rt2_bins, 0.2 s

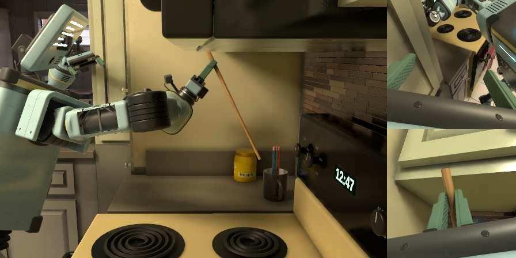R 490 -478 432, 55 -34 76, -70 -68 21, 13. L 393 82 401, -23 -90 -37, -89 35 -30, 110. Camera -461 -1203 459, 75 63 -20, 65 -76 0

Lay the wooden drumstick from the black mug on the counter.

0 129 128 128 131 134 128 255 128 128 128 128 128 128 0
